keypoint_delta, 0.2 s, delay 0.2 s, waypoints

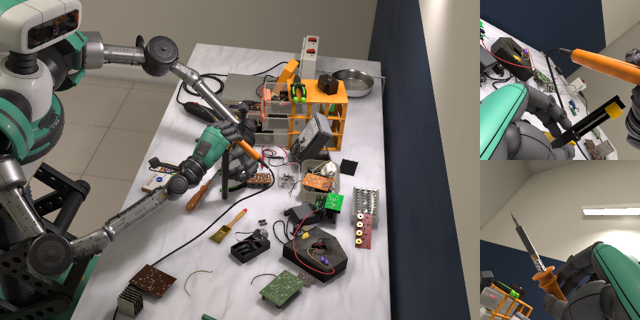R 7 970 1414, 59 34 73, 21 -94 27, 12, tips 22 39 122, 21 69 127, 4 63 127, -12 53 121, -27 57 109. L 8 1083 1411, -63 1 -78, -78 2 63, 15, tips 15 -31 124, 24 -61 125, 6 -60 125, -10 -41 60, -21 -40 55. Base. Camera 1181, 2 59 80, 100 -4 0

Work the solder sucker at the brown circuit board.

R503500500501491502496511497t499519491i499483495m500496498r499500500 L499498500512504491491505509t499496499i499501500m500502499r500500500l500500500 B500499500
